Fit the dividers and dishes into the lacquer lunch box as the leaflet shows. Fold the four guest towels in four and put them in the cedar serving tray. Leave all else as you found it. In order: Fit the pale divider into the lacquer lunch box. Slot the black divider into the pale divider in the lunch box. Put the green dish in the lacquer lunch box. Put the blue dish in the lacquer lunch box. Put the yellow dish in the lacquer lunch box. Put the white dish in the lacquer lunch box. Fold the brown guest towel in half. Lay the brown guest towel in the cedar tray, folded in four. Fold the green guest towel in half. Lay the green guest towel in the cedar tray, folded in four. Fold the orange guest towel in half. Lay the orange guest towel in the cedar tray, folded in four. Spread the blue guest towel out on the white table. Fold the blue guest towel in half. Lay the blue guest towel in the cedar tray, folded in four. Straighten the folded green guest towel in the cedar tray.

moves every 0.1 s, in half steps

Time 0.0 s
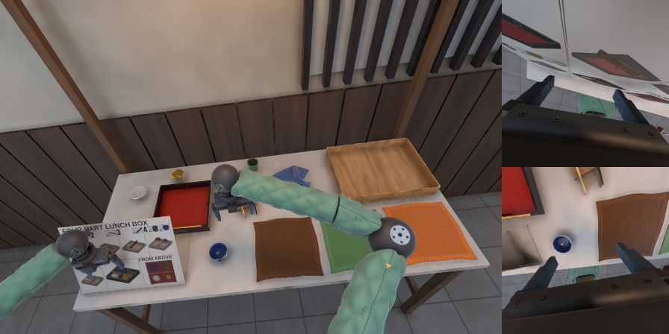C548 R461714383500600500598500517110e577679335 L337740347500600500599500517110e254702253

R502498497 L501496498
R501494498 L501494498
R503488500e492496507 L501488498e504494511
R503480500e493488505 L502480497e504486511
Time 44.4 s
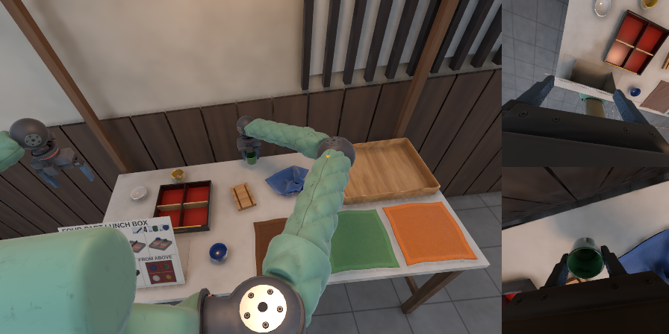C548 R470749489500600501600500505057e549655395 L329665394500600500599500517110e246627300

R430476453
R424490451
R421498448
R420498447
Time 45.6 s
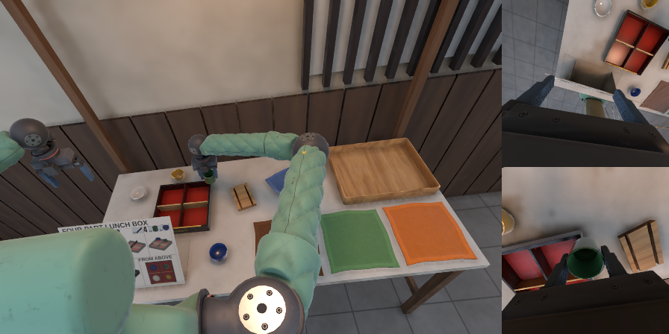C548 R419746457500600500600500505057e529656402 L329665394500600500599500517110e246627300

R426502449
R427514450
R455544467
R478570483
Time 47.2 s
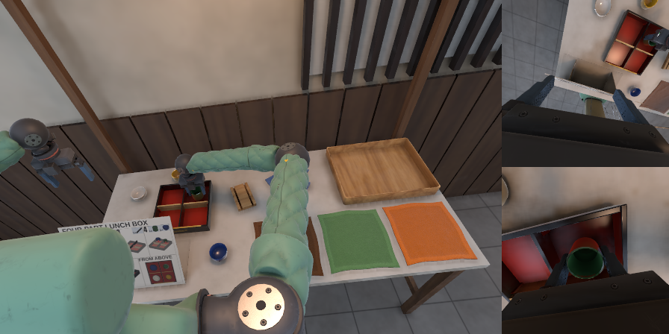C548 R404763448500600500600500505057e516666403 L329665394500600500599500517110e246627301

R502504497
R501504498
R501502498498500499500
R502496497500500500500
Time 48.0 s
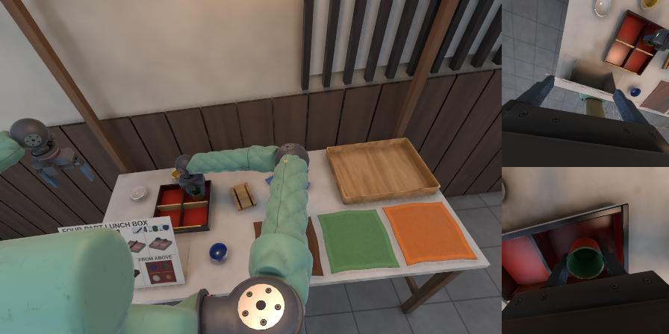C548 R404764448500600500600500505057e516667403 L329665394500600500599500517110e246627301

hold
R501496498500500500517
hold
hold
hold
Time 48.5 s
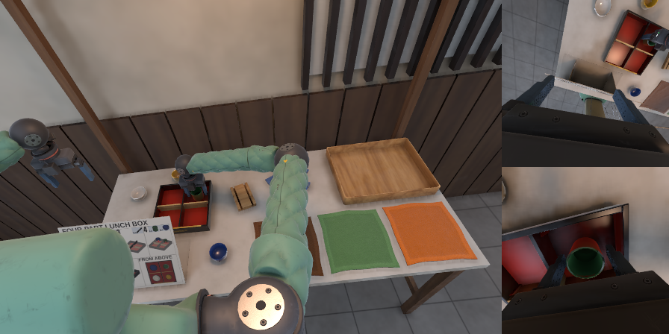C548 R404764448500600500600500505074e516667403 L329665394500600500599500517110e246627301

hold
hold
R504478498
R505458497
R510434490500496500503
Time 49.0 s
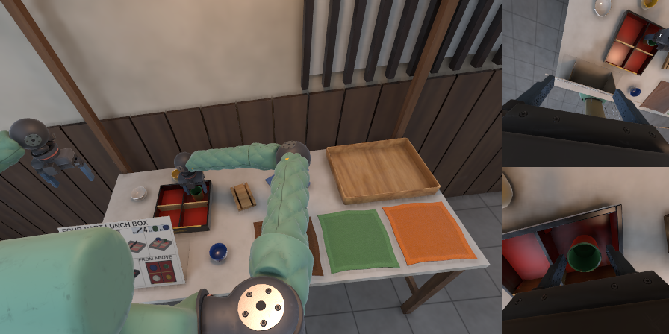C548 R404758447500600500600500506074e517665403 L329665394500600500599500517110e246627301

R517424478500494500507
R534430460500488500500
R547454440500482500504
R556476429500478500500
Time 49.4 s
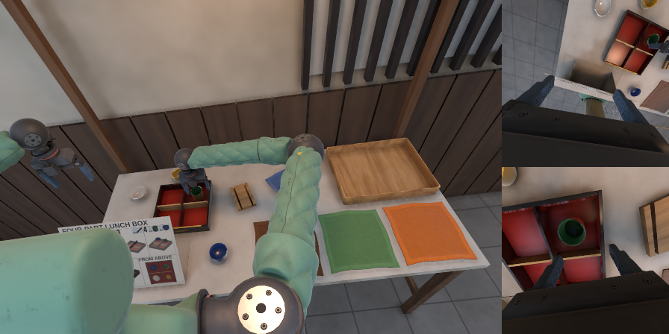C548 R412746438500600501599500516085e527657402 L329665394500600500599500517110e246627301

R554492425498476499504
R555498424498474499500
R553498422498474499500
R555500424500476500500
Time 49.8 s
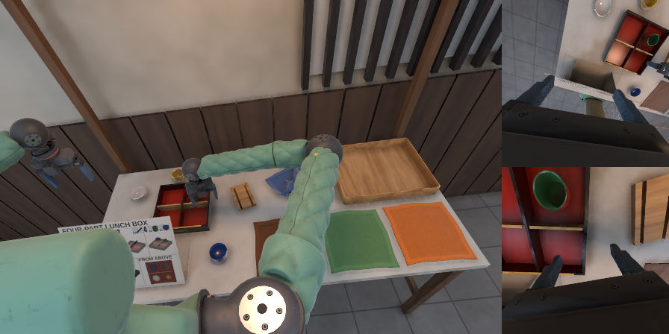C548 R423746422500600501594499534089e541656398 L329665394500600500599500517110e246627300

R556498422499474502506
R556498422497474500500e549494480
R555498421498474499503e543494481
R549498422500476500500e542498479
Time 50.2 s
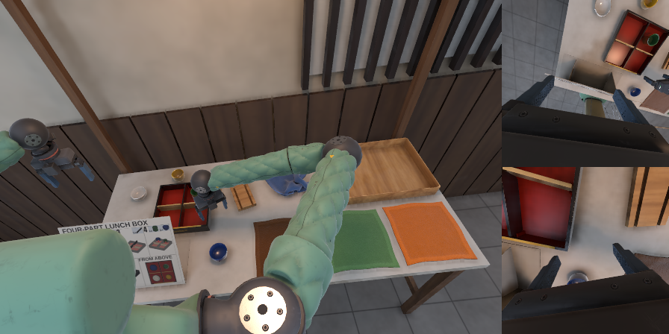C548 R434746406500600500586500551098e553654393 L329665394500600500599500517110e246627300

R543500417500476500500e535500482
R528502413498480499500e519504489
R513500409498484499500e507510495
R505502407498488499500e498516499
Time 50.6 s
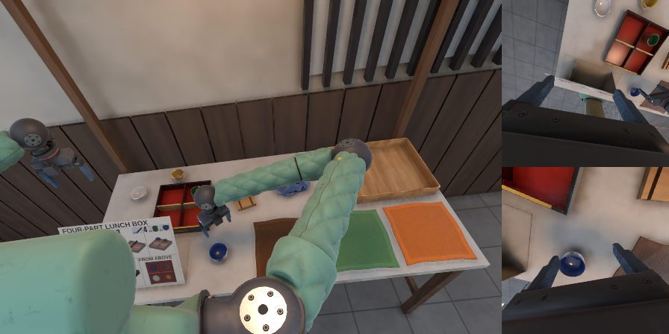C548 R439746387500600500578500562098e559654390 L329665394500600500599500517110e246627300

R501504409500488500500e492518501
R500518416500488500500e488524503
R500532429500490500500e485530503
R499538459
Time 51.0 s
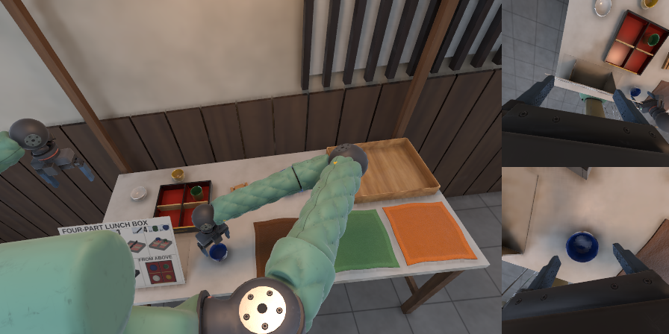C548 R438751371500600501573499568098e557659390 L329665394500600500599500517110e246627301

R498532483
R500520497
hold
hold
hold
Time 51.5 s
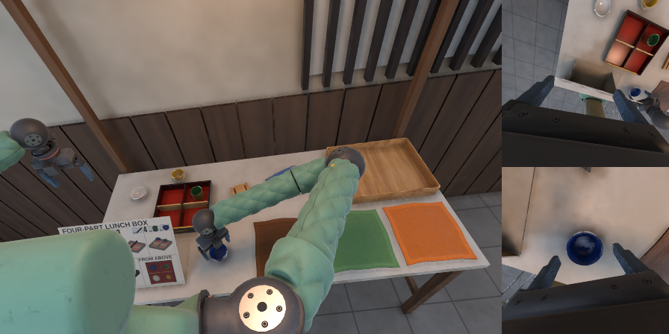C548 R437755371500600500573499568098e556662390 L329665394500600500599500517110e246627301

R502508497
R502520497499500502497
R502534497
R501542498
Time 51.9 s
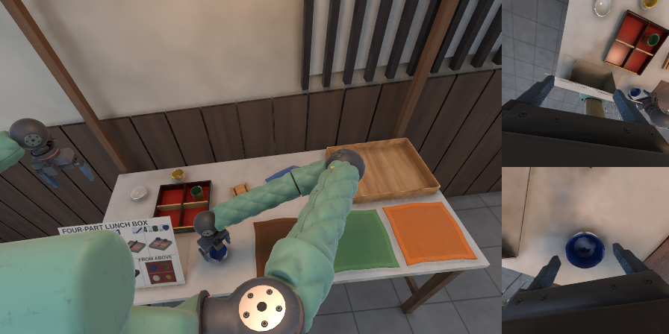C548 R438760370500600500573500568095e556665389 L329665394500600500599500517110e246627301

R501538498
R502524497
R501510498
hold
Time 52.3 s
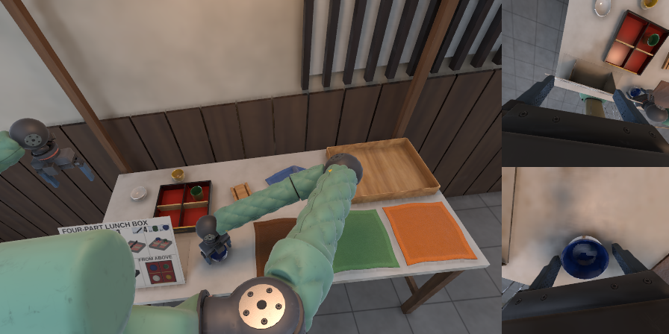C548 R437766370500600500573500568095e555668389 L329665394500600500599500517110e246627301

hold
hold
R504498498500498500496
hold
R501498498
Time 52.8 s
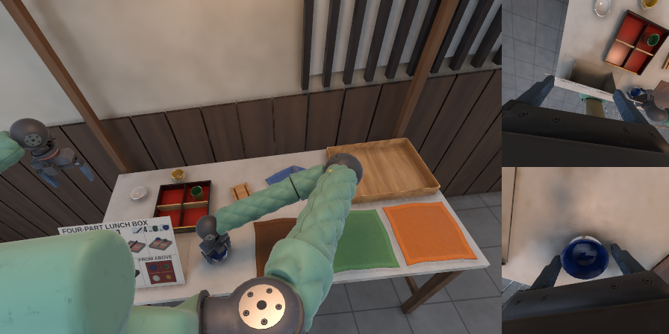C548 R438766370500600500573500569091e555668389 L329665394500600500599500517110e246627301

R501498498500500500496
hold
R501498498500500500496
hold
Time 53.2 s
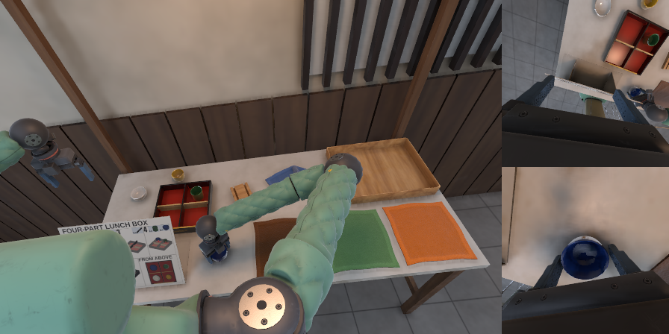C548 R437766370500600500573500569083e555668389 L329665394500600500599500517110e246627301

R501496498500500500496
hold
R502498497500500500496
hold
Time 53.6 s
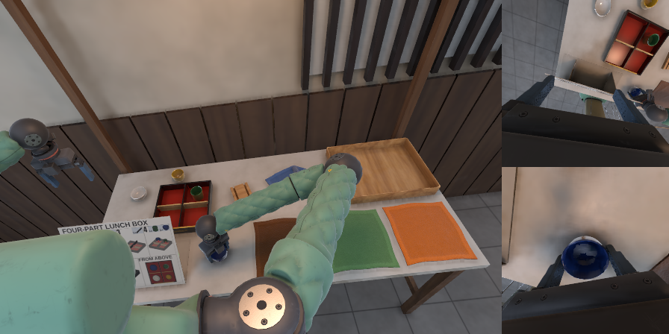C548 R437766370500600499573500569075e555668389 L329665394500600500599500517110e246627301

R501498498502500501496
hold
hold
hold
R504498498500500500496
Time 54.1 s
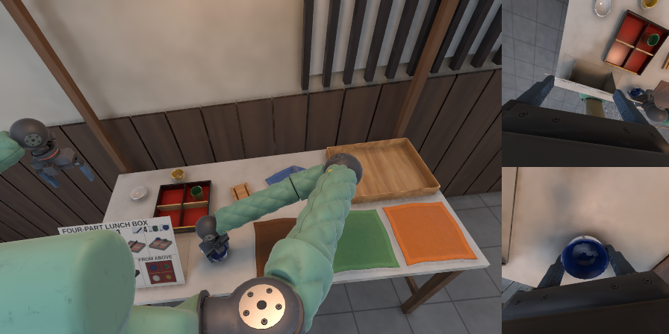C548 R437766370500600500573500569074e555668389 L329665394500600500599500517110e246627301

hold
hold
R501498498
R501488498
R501468498500502500500
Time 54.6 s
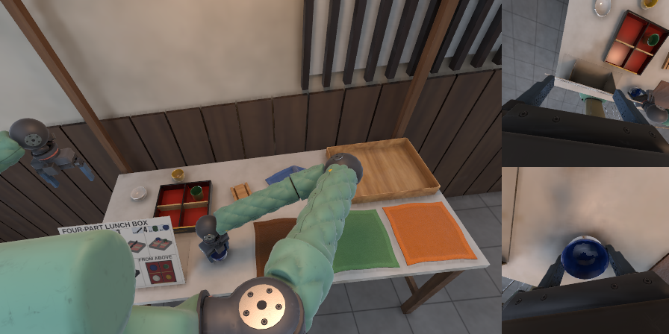C548 R437764370500600500573500569073e555668389 L329665394500600500599500517110e246627301

R499446507
R497428520
R492430542
R487452569e488458516
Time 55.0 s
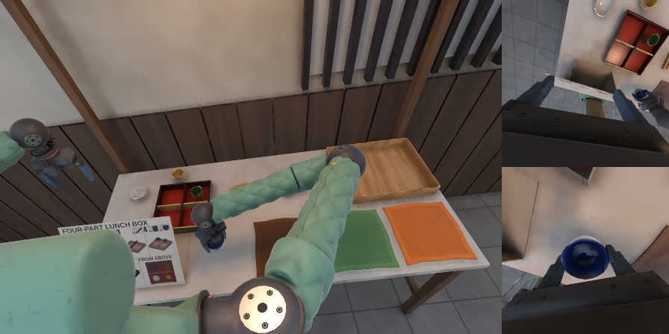C548 R436751377500600500573500568073e556661390 L329665394500600500599500517110e246627301

R482472585
R479478591
R475480593
R470482586
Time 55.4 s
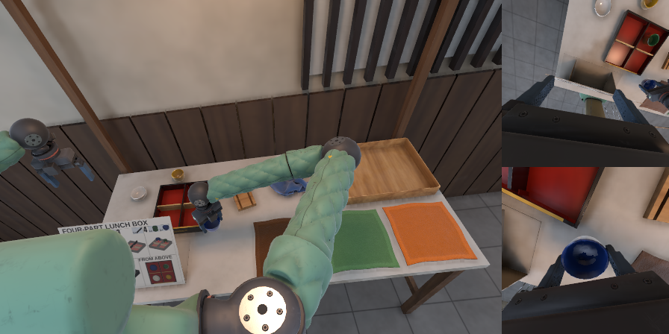C548 R431747397500600499573500568073e552655393 L329665395500600500599500517110e246627301

R461484582
R452486577
R440488573
R436492565e424498529
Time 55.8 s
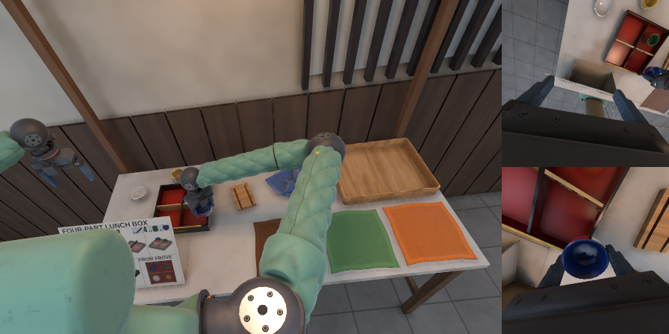C548 R420745413500600499573500568073e542654398 L329665394500600500599500517110e246627300

R429494561
R425494556
R422496551
R422496551
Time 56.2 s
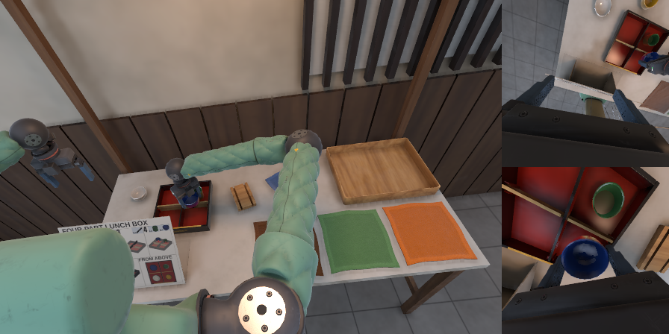C548 R403745426500600499573500568073e525654403 L329665394500600500599500517110e246627301

R422496551
R425496550
R425498550
R423496549
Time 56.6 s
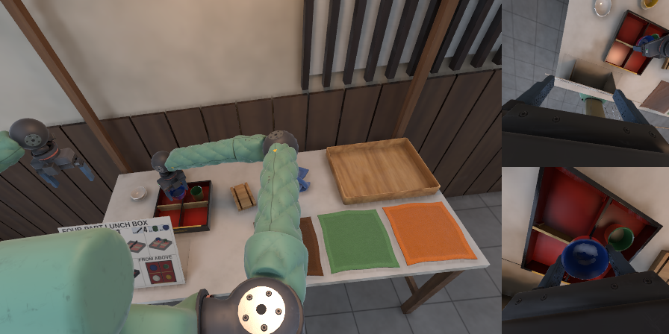C548 R386745437500600499573500568073e507655406 L329665394500600500599500517110e246627301

R424502547
R427514547
R446540536
R474566517
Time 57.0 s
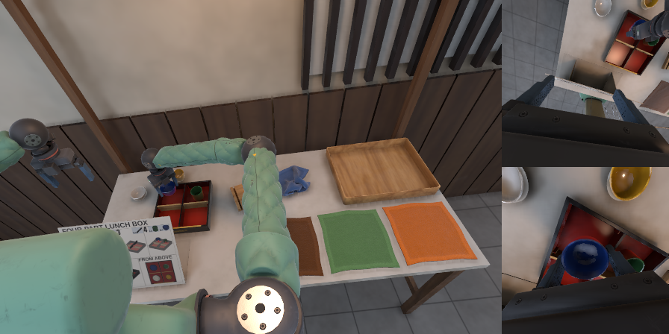C548 R372751446500600499573500568073e490659407 L329665394500600500599500517110e246627301

R496574502
R504560498
R506530499
R502510497
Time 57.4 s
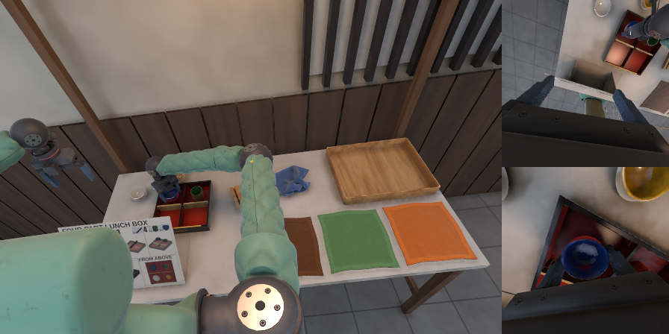C548 R372762446500600500573500568073e486666405 L329665394500600500599500517110e246627301

hold
hold
hold
R503498500
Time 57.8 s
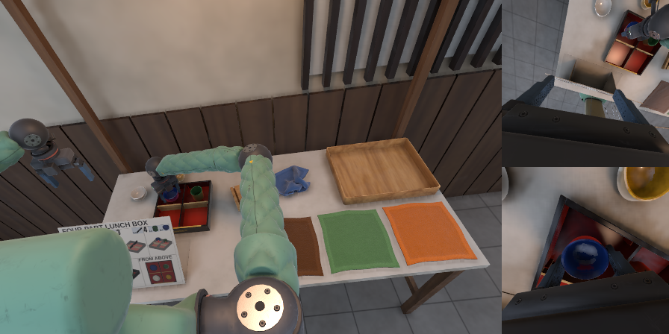C548 R372762446500600500573500568073e486666405 L329665394500600500599500517110e246627301

R504502498
R504504498
R504504498
R503504500
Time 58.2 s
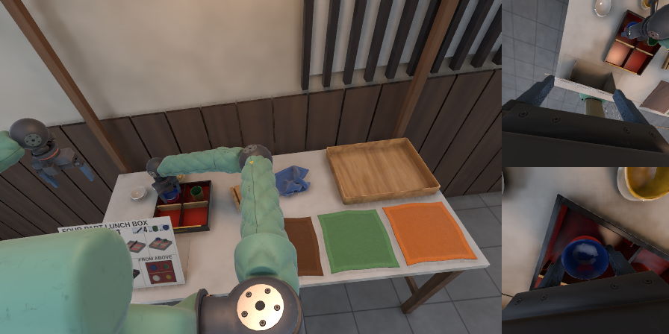C548 R372764446500600500573500568073e486667405 L329665394500600500599500517110e246627301

R502504497
R502502497
R502496497
hold
hold
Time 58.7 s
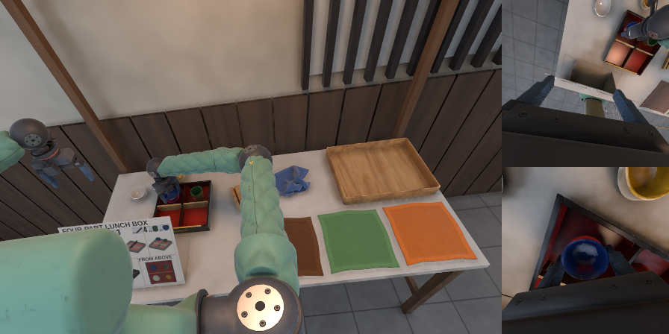C548 R372764446500600500573500568073e486667405 L329665394500600500599500517110e246627301

hold
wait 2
R501496498500500500515
hold
hold
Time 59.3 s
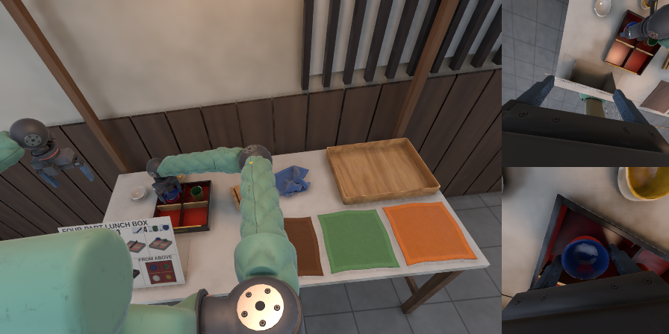C548 R372764446500600500573500568088e486667405 L329665394500600500599500517110e246627301

hold
hold
hold
R504480498
R504460498
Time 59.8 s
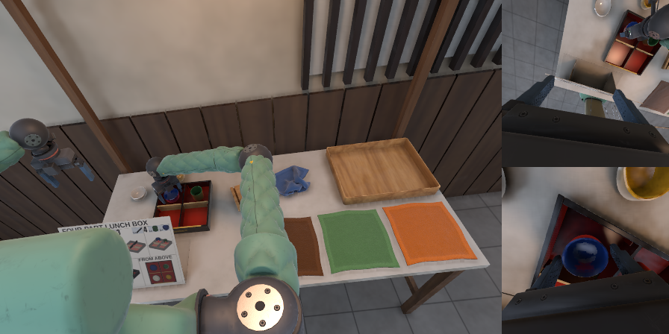C548 R372762446500600500573500568088e486667405 L329665394500600500599500517110e246627301

R503438502
R501426511502502501500
R503442535500512500500
R504468559500522500500
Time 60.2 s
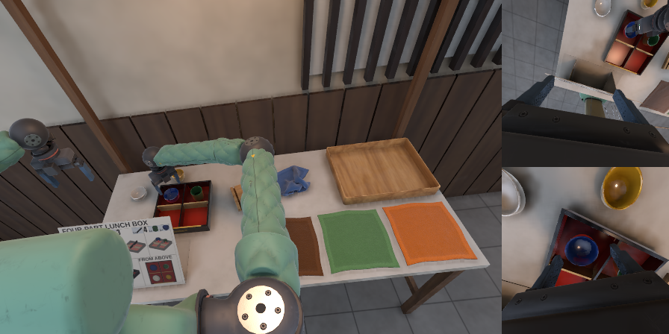C548 R373750452500600500577500564088e488660406 L329665394500600500599500517110e246627301

R504490572500528500500
R504496579500530500500
R505498581500530500500
R505498581502528501500
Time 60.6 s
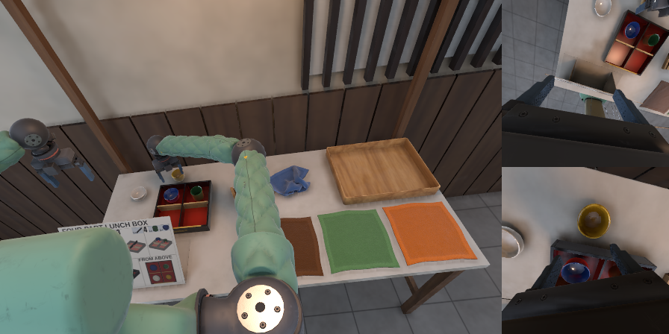C548 R373750469500600499589500546088e481661406 L329665395500600500599500517110e246627301

R506504573503526500500
R506512561503522500500
R504522537502514501500
R503526512
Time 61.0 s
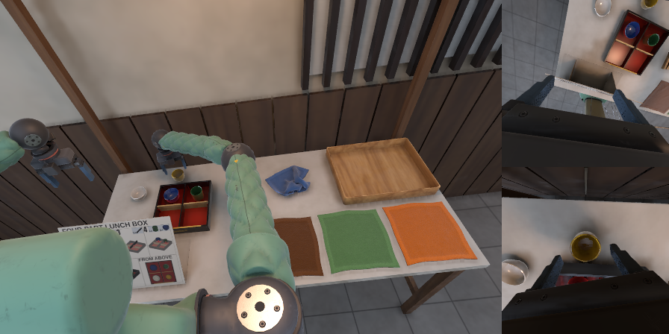C548 R374754480500600499594501533088e472663404 L329665394500600500599500517110e246627301

R504518498
hold
hold
hold
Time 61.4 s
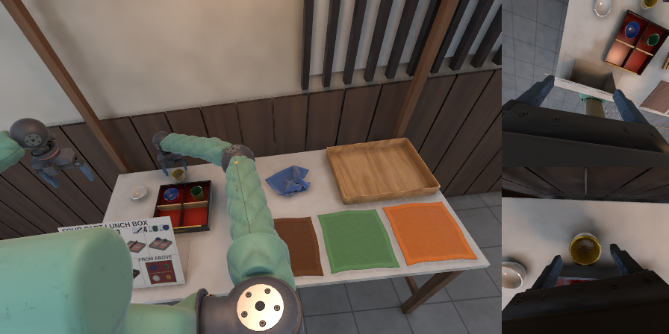C548 R374755480500600500594500534088e471665404 L329665394500600500599500517110e246627301

R501506498
R501518498501500498500
R502532497
R501538496500498500497
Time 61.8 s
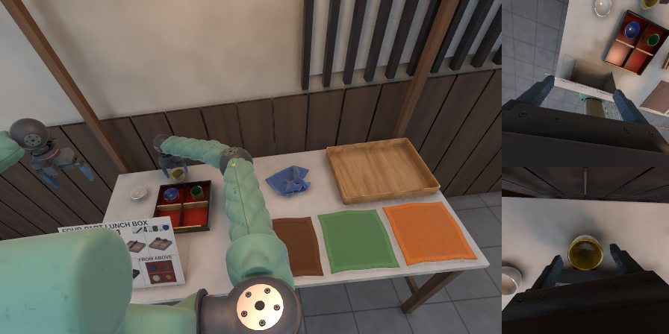C548 R373761480500600500594500534088e469667403 L329665394500600500599500517110e246627301

R504534495
R504522495
hold
R502498497
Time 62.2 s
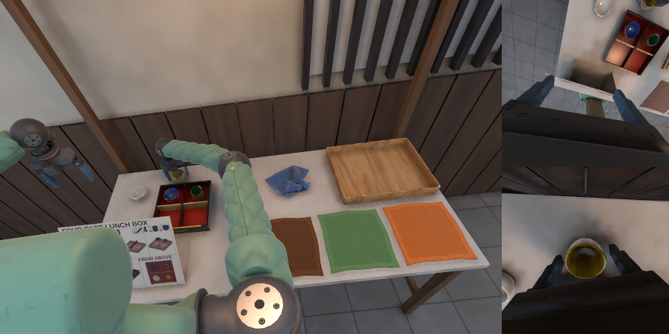C548 R374765480500600500594500534085e468670402 L329665394500600500599500517110e246627301

hold
hold
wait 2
R502496497501500498496
hold
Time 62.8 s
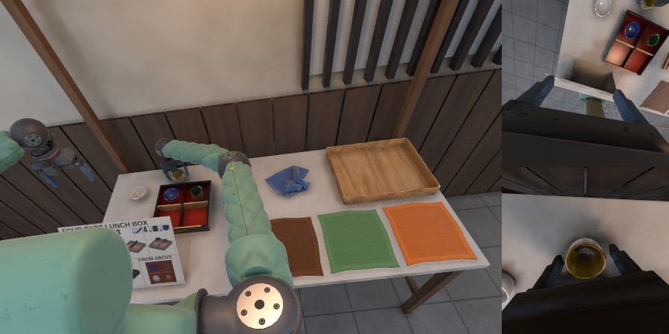C548 R373765480501600500594499534084e467670402 L329665394500600500599500517110e246627301

hold
R504496498500500500496
hold
R502496497499500502496
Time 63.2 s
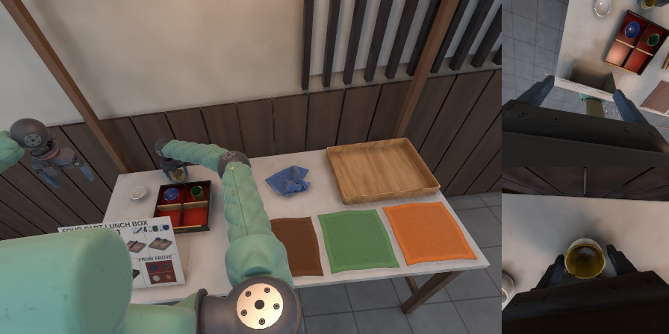C548 R374765480501600500594499534073e467670401 L329665394500600500599500517110e246627301

hold
R501496498502500501496
hold
R504496498500500500496
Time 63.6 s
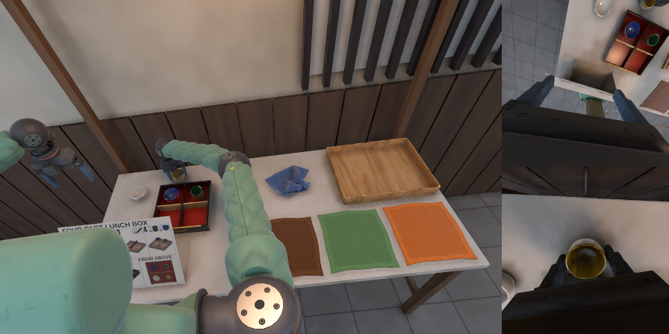C548 R373765480500600500594500534065e467670402 L329665394500600500599500517110e246627301

hold
R502496497500500500496
hold
R502496497500500500496
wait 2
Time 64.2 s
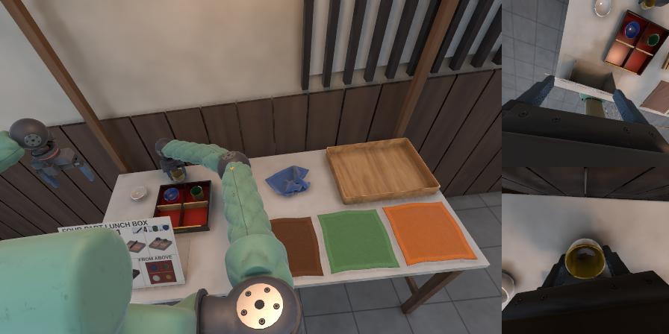C548 R374766480500600500594500534063e467670401 L329665394500600500599500517110e246627301

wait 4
R502494497
hold
hold
hold
R502474497
R502452497
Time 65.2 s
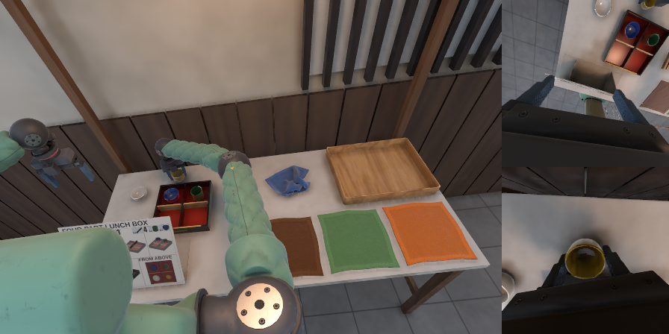C548 R373764479501600500594499534063e468669402 L329665394500600500599500517110e246627301

R504424498502502501500
R505412491
R516420470499496502500
R530446442499490502500
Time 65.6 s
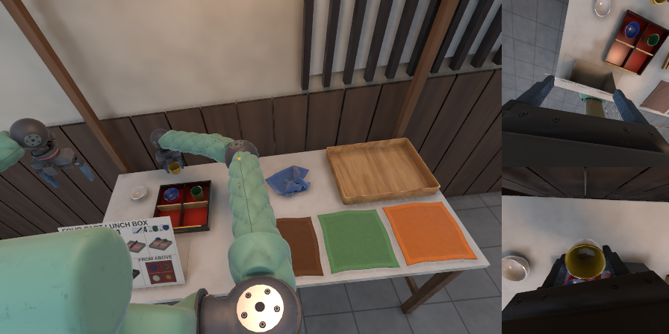C548 R375748477500600501594500535063e477660405 L329665394500600500599500517110e246627301

R542470424500486500500
R547488415498484499500
R548498410497484500500
R546498409497484500500
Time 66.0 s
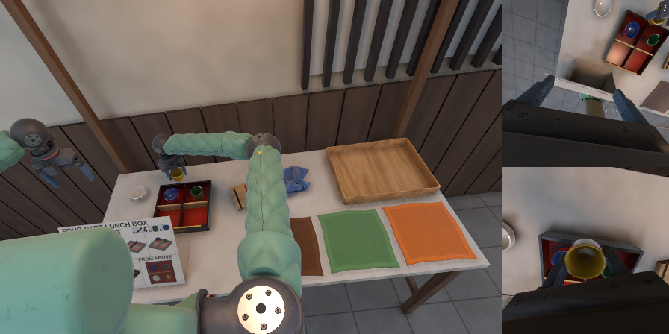C548 R383745460499600501590500544063e496657407 L329665394500600500599500517110e246627301

R547498407498482499500
R546498409498482499500
R549498409498484499500
R548500410498484499500
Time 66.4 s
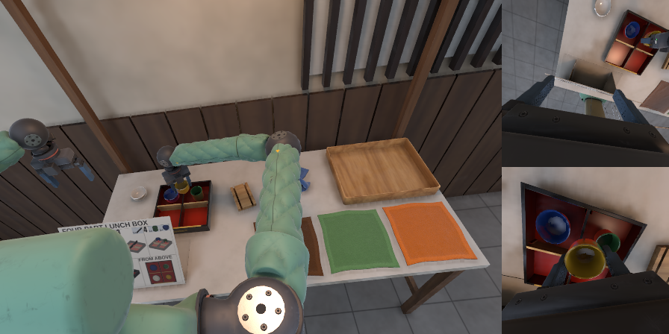C548 R393745441500600501583500555063e511656406 L329665394500600500599500517110e246627301

R546500412498484499500
R548500410500484500500
R546506409499484502500
R540518420497484500500
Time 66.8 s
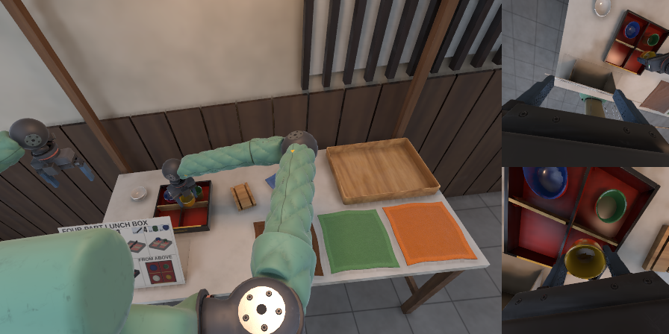C548 R402745423499600501576500565063e524655404 L329665394500600500599500517110e246627301

R529550447498490499500
R513576477e488538496
R505570494e480538497
R501548498
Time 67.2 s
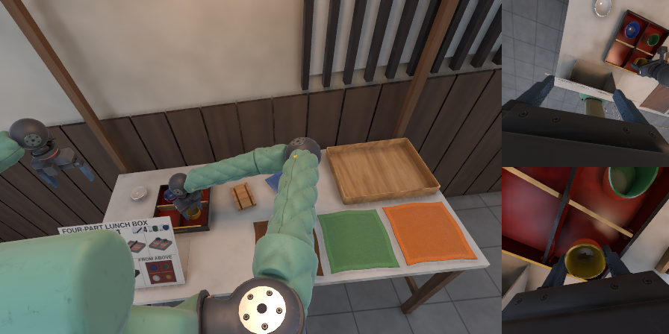C548 R406759416500600500573500568063e525661402 L329665394500600500599500517110e246627301

R501520498
hold
hold
hold
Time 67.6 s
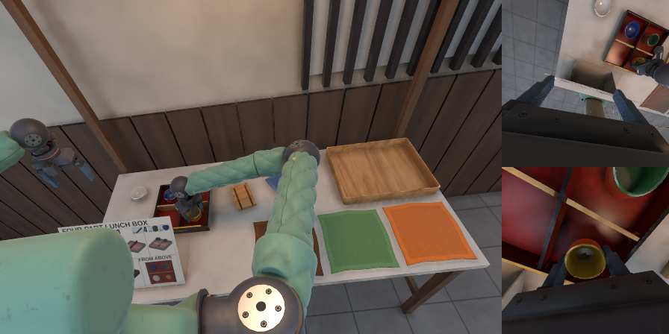C548 R406762416500600500573500568063e525663402 L329665394500600500599500517110e246627301

hold
hold
R500498500
hold
